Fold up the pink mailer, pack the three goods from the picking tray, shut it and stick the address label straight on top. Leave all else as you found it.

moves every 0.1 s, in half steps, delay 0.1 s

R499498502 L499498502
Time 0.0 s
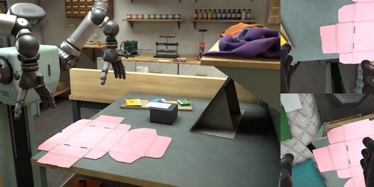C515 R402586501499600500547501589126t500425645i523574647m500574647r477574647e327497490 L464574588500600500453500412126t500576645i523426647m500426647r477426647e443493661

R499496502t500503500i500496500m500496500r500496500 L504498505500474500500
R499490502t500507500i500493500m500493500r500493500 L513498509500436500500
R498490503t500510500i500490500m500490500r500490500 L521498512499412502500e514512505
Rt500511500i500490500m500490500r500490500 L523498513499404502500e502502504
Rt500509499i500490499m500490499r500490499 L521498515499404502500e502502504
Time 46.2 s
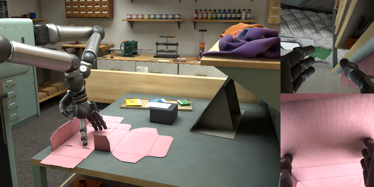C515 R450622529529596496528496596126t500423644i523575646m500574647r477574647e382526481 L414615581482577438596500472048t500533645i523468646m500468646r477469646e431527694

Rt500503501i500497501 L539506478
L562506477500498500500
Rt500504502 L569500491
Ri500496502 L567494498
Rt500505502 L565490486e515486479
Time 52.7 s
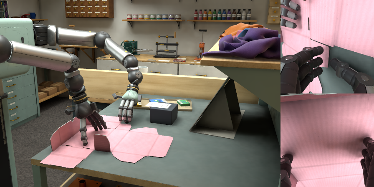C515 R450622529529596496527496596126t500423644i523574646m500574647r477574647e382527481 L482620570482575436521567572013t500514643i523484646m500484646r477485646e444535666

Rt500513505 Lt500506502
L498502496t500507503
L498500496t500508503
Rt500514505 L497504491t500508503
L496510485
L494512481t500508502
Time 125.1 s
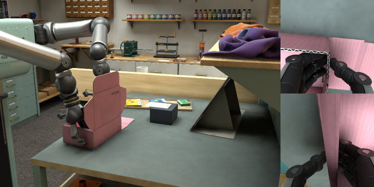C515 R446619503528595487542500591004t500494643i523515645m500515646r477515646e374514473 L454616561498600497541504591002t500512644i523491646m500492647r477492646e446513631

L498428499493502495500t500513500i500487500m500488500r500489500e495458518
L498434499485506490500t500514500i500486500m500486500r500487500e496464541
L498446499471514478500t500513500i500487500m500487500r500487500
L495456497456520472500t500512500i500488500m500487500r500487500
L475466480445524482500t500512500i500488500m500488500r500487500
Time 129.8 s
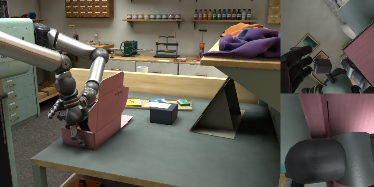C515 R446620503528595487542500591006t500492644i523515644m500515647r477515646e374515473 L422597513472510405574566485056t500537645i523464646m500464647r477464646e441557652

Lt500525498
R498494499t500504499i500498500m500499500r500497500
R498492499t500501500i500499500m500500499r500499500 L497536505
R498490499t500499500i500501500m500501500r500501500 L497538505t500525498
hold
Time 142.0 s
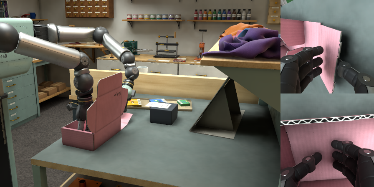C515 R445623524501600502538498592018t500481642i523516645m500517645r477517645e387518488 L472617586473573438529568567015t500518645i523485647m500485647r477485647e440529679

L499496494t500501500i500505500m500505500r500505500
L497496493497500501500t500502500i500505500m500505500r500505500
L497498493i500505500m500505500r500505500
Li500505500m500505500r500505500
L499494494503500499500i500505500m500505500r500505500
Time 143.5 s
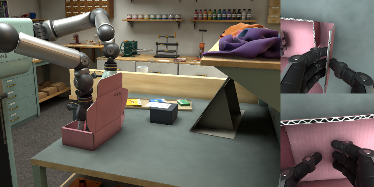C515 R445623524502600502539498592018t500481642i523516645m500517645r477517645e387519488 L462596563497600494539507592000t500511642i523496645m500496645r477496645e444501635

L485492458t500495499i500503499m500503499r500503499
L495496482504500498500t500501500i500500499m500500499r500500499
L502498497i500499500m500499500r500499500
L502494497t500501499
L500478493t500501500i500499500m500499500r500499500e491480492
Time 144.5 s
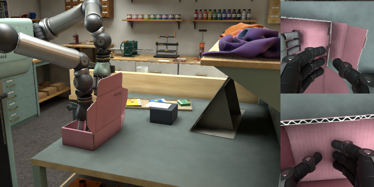C515 R445623524502600502539497592018t500481642i523517645m500517645r477517645e387519488 L459584555500600500539500592024t500524644i523483646m500483646r477483647e438491624

L502500501t500502500m500496500r500496500
Lt500498500m500498500
Lt500496500
Lt500496500
hold
hold
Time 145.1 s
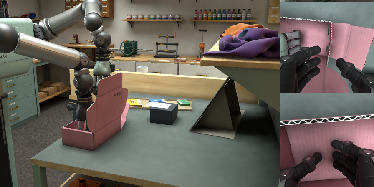C515 R445623524502600502539497592018t500481642i523517645m500517645r477517645e387519488 L459584555500600500539500592027t500524645i523479647m500479646r477479647e438491624

hold
L528514544482498498500t500498500i500504500m500503500r500503500
L554524583465496495500t500496500i500505500m500505500r500505500
L565530607457496495500
L562530603457496492500t500496500e495552681
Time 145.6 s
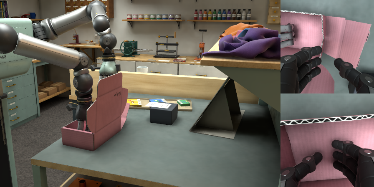C515 R445623524502600502539497592018t500481642i523517645m500517645r477517645e387519488 L468587569503598480537517591021t500521645i523483647m500483646r477483647e442497651

L561530595457494492500t500498500m500501500e476556670
L557530590461494493500t500494498i500504499m500503499r500503499
L547542581473498496500t500499500i500501500m500500501r500501500
L534554567485500497500t500498500i500502500m500501500r500502500
L517564529t500501501i500499500m500499500r500499500
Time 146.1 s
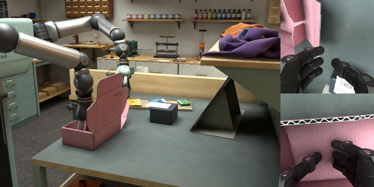C515 R445623524502600502539498592018t500481642i523516645m500517645r477517645e387519488 L482598591509588453536542583015t500517644i523485646m500484647r477485646e435512685

L498564492i500499500r500499500
L486544461m500499500
L479516446e519498462
L474500439
L474496439i500499500
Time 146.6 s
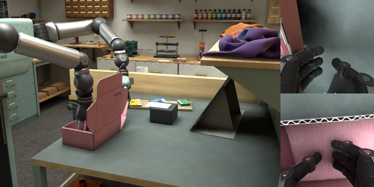C515 R445623524502600502539498592018t500481642i523516645m500517645r477517645e387519488 L478607582509587452536542583016t500518645i523485646m500484646r477484646e439515679

L479488446
L483478454
L483472457497500501500
L482478459496500502500
L483484457492500504500
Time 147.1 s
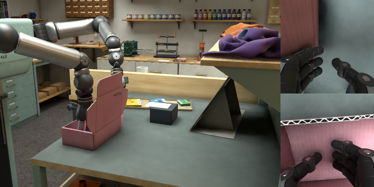C515 R445623524502600502539498592018t500481642i523516645m500517645r477517645e387519488 L473601569509587451536543583016t500518645i523484646m500484646r477484646e442513671

L483488457489500505500
L483492454484498506500e505512493
L483500454480500508500i500498500e504520498
L487514467473500511500i500498501e499536512
L492524480469500513500
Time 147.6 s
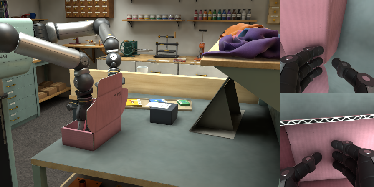C515 R445623524502600502538498592018t500481642i523517645m500517645r477517645e387519488 L468600558503578437532559574016t500518645i523486645m500484646r477484646e442518671

L495526489473500511500
L496528492485500507500i500495502
L497522491506500499500i500495502
L495516489522500489500i500497502
L495510489532500485500i500498502
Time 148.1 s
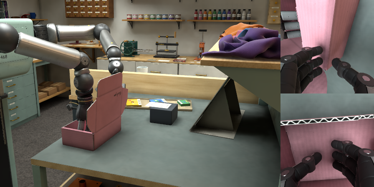C515 R445623524502600502539498592018t500481642i523516645m500517645r477516645e387519488 L468604556501574433530564571016t500518645i523481647m500484646r477484646e443522671

L497508491535500485500i500501501
L498506492535500485500
L499506494535498485500i500504500e512458423
L499506497536498486500i500505500
L499508497535500485500t500502500i500503499m500497500r500497500
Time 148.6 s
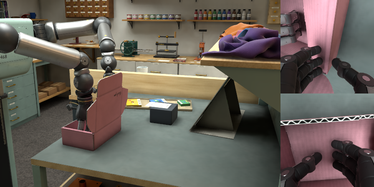C515 R445623524502600502539498592018t500481642i523517645m500517645r477517645e387519488 L467606554511590458536536586016t500518645i523480648m500484646r477484646e446512653

L499516494533500484500t500505500i500499499m500495500r500495500
L497522493530500484500t500502500i500501499m500498500r500498500
L499526494527498485500t500504500i500498499m500496500r500496500
L499528494525498485500t500503500i500499499m500497500r500497500
L501532498520498489500t500503500i500498499
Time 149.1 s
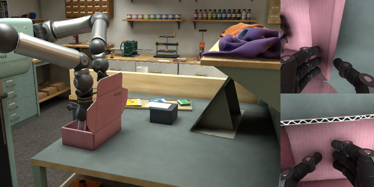C515 R445623524502600502539497592018t500481642i523517645m500517645r477517645e387519488 L466611552523595481539509592025t500522645i523477647m500479646r477479646e445509633

L503534499513496492500e494506452
L503534502509496494500r500499500e496512461
L504530501509496494500t500499500i500499500m500502500r500501500
L505520503t500495500m500501500r500505500
L504508505m500501500
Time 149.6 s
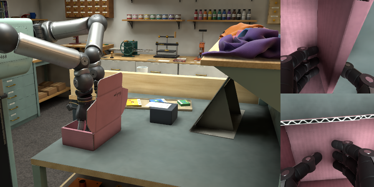C515 R445623524502600502538497592018t500481642i523517645m500517645r477517645e387519488 L466618552528595489536500593027t500523645i523475646m500478647r477479646e444512624

L504502508t500495500m500499500r500499500
L504502508t500495500m500500501r500499500
L506502509t500495500i500499500m500501500
L506502509m500501500
L505502511t500495500
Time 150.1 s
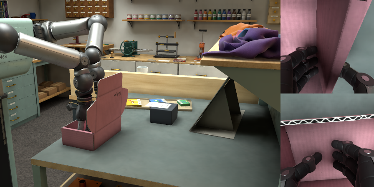C515 R445623524502600502539497592018t500481642i523517645m500517645r477517645e387519488 L466618553528595489537500593024t500516645i523473646m500475647r477476647e445512625

L505502511t500496499i500503500m500505499r500504499
L506502509t500488494i500509498m500512497r500511497
Rt500498502i500502501r500502501 Lt500480489i500515496m500517495r500517495
Lt500478488i500516496m500519494r500518494
hold
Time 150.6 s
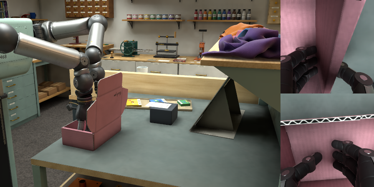C515 R445623524502600502538497592018t500481642i523517645m500517645r477517645e387519488 L467618553528595489537500593018t500512643i523475646m500477646r477478647e445512625

L504500508t500481489m500516495
L502496504t500481490m500514496r500515495
L500492500t500484492i500506499
L500490500
Lr500513496
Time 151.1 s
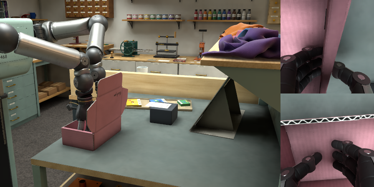C515 R445623524502600502538497592018t500481642i523517645m500517645r477517645e387518488 L467619554528595490537499593005t500506642i523484645m500484645r477484645e445512626

Lt500483491i500507498m500511497r500514496
hold
hold
L501492503t500482490i500508497m500512496r500515495
L502492504
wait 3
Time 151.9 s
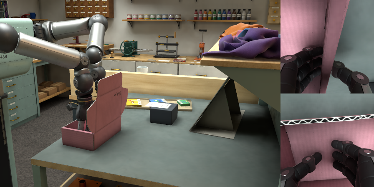C515 R445623524502600502538497592018t500481642i523517645m500517645r477517645e387518488 L467618554528595489537499593004t500506643i523485645m500484646r477484646e445511626

R491502503502500501500t500497502i500504501m500504501r500504501 L501498503
R487474501503500499500t500491503i500510502m500510502r500510502 L502500501i500509496
R484442499504498491500t500484502i500516501m500516501r500515501e472462466 L499500502500498500500
R479418495505496482500t500483502i500516501m500516501r500516501 L493500503
R471408492506492473500t500488500m500511500
R468412493509488465500t500493500r500506500
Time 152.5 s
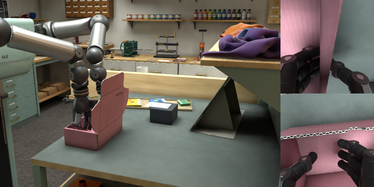C515 R442610523510599505536491593048t500467645i523533647m500533647r477532647e377509477 L468618555529595489536500593004t500506643i523484645m500485646r477485646e445511626

R472434510524482458500
R475460529539474454500e386534407
R477472540546470454500
R476472542547468452500 Lt500482490i500511495
R478472543547470452500
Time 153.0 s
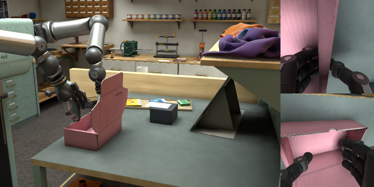C515 R436596529541585533511459591056t500462645i523536647m500536647r477536647e353514458 L468618554529595489536500593004t500506643i523484645m500485646r477485646e445511626

R479476544547470452500
R490490549544470453500
R504504554542472453500e492572502
R519520561542474456500
R525532566540476459500
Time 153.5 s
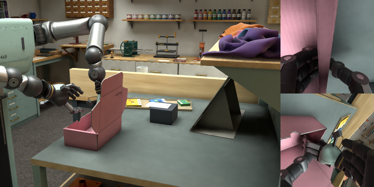C515 R434591544554537576461431561056t500462645i523536647m500536647r477536647e337537451 L467618554529595489536500593004t500506643i523484645m500485646r477485646e445512626

R526532564528482470500
R524524560514490483500
R521516558507496493500
R517514553
R515510545
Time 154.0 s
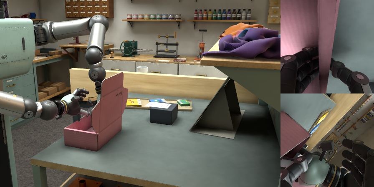C515 R441597560549512586442431543056t500462645i523536647m500536647r477536647e349552459 L468618554529595489536500593004t500506643i523484644m500485646r477485646e445511626

R513506538e532508520
R509502523
hold
Lt500483491i500512495
hold
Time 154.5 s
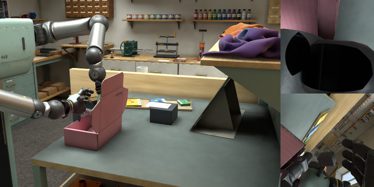C515 R444598566549512586442431543056t500462645i523536647m500536647r477536647e353553462 L468618554529595489536500593004t500506643i523484644m500485646r477485646e445511626

hold
hold
R498498503 L497498501
R497498505 L496496502
hold
Lm500510497
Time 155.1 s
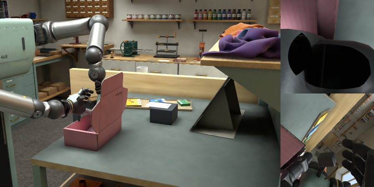C515 R443598566550512586442431543056t500462645i523536647m500536647r477536647e353553462 L467618555529595489536500593004t500506643i523484644m500485646r477486646e445511626

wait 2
R499508502
R499518502
R499522502
R499522502 Lt500483491i500513494
R495520504t500495501
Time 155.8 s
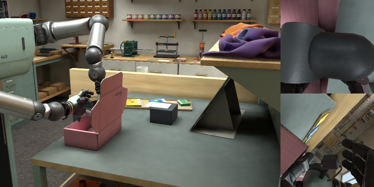C515 R444600566550512586441431543052t500467644i523536647m500536647r477536647e354555463 L467618555529595490536499593004t500507643i523484645m500485646r477486646e445511626

R495518504t500492501
Rt500490501
Rt500489501
Rt500487501
Rt500486501
Rt500485501 Lt500485493i500512494m500509497r500512495
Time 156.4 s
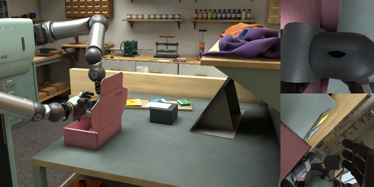C515 R444601566550512586441432544050t500468644i523536647m500536647r477536647e354555463 L467618555529595489536499593004t500507643i523485644m500485646r477486646e445512626

R495520504t500484501 L499500502t500489495i500510495m500507498r500510496
R495524504t500483501 L499504502t500492497i500508496m500505498r500508497
R495528504t500482501 Lt500494498i500505498m500504499r500507498
R496532502 Li500504498m500503499r500506498
Rt500481500 Lt500495498i500503499m500502499r500505498
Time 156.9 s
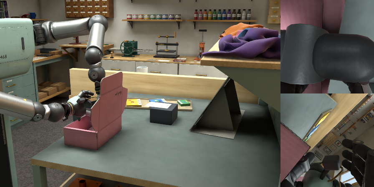C515 R444601566550511586440433544052t500467645i523536647m500536647r477536647e354555463 L467618555529595489536500593005t500508644i523484644m500485646r477486646e445512626

Rt500480500 Li500503499
Rt500478500 Lt500496498i500503499m500502499
Li500502499r500505498
Rt500477500 Lr500504498
Rt500476500 L499500502t500497499m500501500r500503499
R496530502t500475499 L499498502t500499500i500501500r500501500
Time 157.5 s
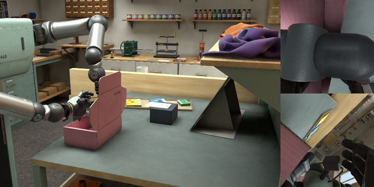C515 R444601566550511586440433544052t500467645i523536647m500536647r477536647e354555463 L467619555529595489536499593006t500508644i523484644m500484646r477485646e445512626

R497532501t500474499 L499494502t500501500i500499500m500499500r500499500
R497534501
Rt500473499 Li500499500m500499500r500499500
R497534501502500508500t500472498 Lt500500499i500498500m500498500r500498500
Lt500503499i500496500m500496500r500496500
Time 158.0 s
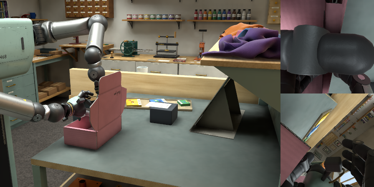C515 R444601566550511586440434544053t500466645i523536647m500536647r477536647e354555463 L467618555529595490536499593009t500510644i523483644m500483647r477484646e445512626

Rt500471498 Lt500508500i500494501m500495500r500496500
Lt500512500m500497500
Rt500471498 Lt500509501i500496502m500499500r500499500
Lt500505501i500499501m500502500
Rt500471497 Li500500501
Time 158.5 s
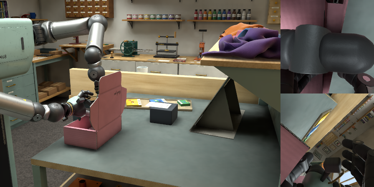C515 R443601567550511586439434544055t500464645i523536647m500536647r477536647e354555463 L467618554529595489536499593023t500520644i523477646m500479647r477480647e445512626

Rt500470497 Li500502500m500501500
hold
Li500503500
L504502501i500503500
Rt500471497
Rt500470497 L503502502
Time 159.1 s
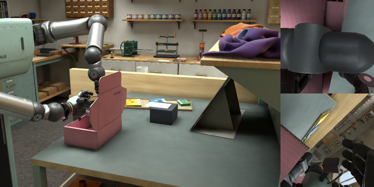C515 R443600567550511586439434544056t500463645i523536647m500536647r477536647e354555463 L467618554529595489536499593023t500521645i523480646m500481647r477480647e445512626

hold
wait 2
R499526497
R499514497
R499504497
R502494497t500475497
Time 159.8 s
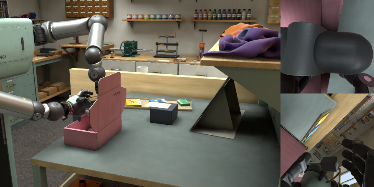C515 R443599567550512586440433544062t500457645i523536647m500536647r477536647e354554462 L467618555529595490536499593023t500521645i523480646m500481647r477480647e445512626

R499488497t500481498
R496484492t500487499 L499498502
R486482474t500495500
R479482456t500503501e471476478
R476482447t500512502
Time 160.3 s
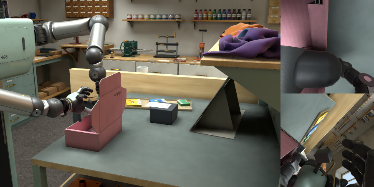C515 R442595563550512586442431544079t500440644i523536647m500536647r477536647e349550459 L468618555529595489536500593023t500521645i523480646m500480647r477480647e445512626

R474484453t500519501
R484490470t500518501 Li500501500
Rt500513500
Rt500508500
hold
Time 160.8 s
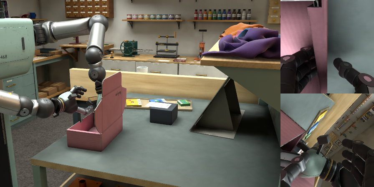C515 R438593554550512586442431543060t500459645i523536647m500536647r477536647e344547456 L468618554529595490536499593023t500521645i523480646m500480647r477480647e445512626

hold
hold
hold
R498500503
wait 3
R491488460494498515500t500504500i500496500m500496500r500496500 L497500501497498501500t500503500i500497500m500497500r500497500
R485476419488496531500t500503500i500498500m500498500r500498500 L497500501497494501500
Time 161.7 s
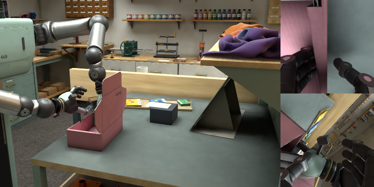C515 R438593554549513586443430543057t500462645i523536647m500536647r477536647e342545454 L468618554529595489536500593023t500521645i523480646m500480647r477480647e445512627

R484470399485494536500t500511498i500494499m500494499r500494499 L497498501497492501500
R484474399484496538500t500502500i500498500m500498500r500498500 L496498499497492501500
R494490399478504539500t500504500i500495500m500495500r500495500e486432488 L496500502497492501500
R502506405471514538500t500504500i500495500m500496500r500495500 L498496503497494501500e499498497
R507514405466518539500t500505500i500495500m500495500r500495500 L498476503
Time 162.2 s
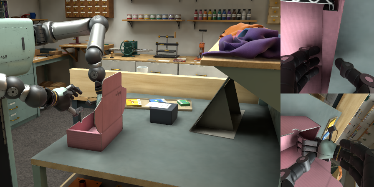C515 R435589527541541582468423555045t500468645i523531647m500531646r477530647e334527450 L467619554529595489529502596029t500524645i523478647m500477647r477478647e445512627

R505516404466518539500t500505500i500495500m500495500r500495500 L496454502t500502500i500499500m500499500r500499500
R505516404466518539500t500502500i500499500m500499500r500498500 L492444502t500505500i500495500m500495500r500495500
R510514412464518538500t500504499i500498500m500499500r500498500 L486436503t500501500i500499500m500499500r500499500
R515506450453514526500t500501500i500501500m500501500r500501500 L478434511498500503500t500504500i500496500m500496500r500496500
R517498492444508515500t500497500i500503500m500503500r500504500 L470438526498500506500t500506500i500494500m500494500r500494500e493462534
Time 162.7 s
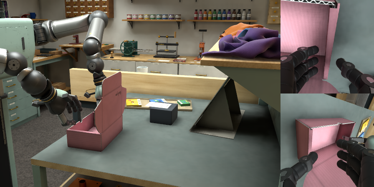C515 R437595501532576557504439579036t500473645i523526646m500527646r477525647e342514453 L465605554529595488529503596034t500527645i523475647m500475647r477475647e444504631

R520492514437506510500t500493500i500506500m500505500r500506500 L458444547496500509500t500509500i500491500m500491500r500491500e494464554
R518492510441504508500 L452454556495500514500t500511500i500489500m500489500r500489500
R504490476461498497500t500495500 L467472541t500512500i500488500m500489500r500488500
R488490436486490485500 L488492514499500504500t500513500i500488500m500488500r500488500
R475490405503484478500 Lt500513500i500488500m500488500r500488500
